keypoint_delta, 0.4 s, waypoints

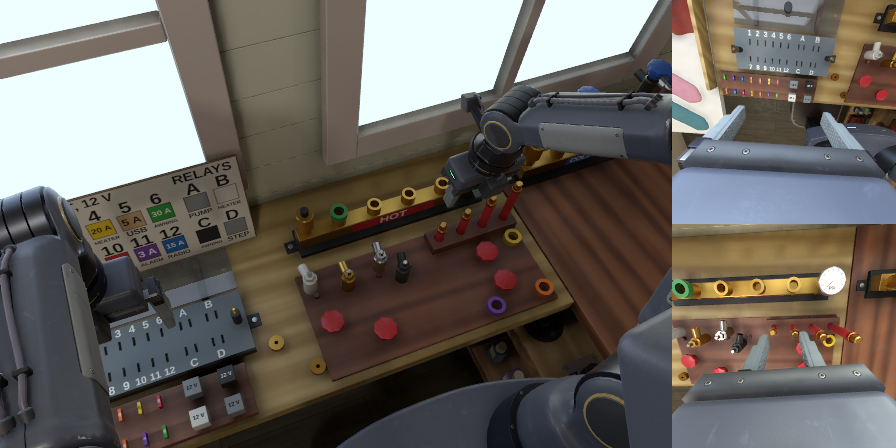R 221 741 522, -8 98 16, 92 1 39, 44. L -252 606 225, 0 100 0, 94 0 35, 110. Base. Camera 884, 1 85 53, 100 -1 0

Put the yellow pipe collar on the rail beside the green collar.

R595487493501500501501499501 L500500500500501501500500501 B500500500
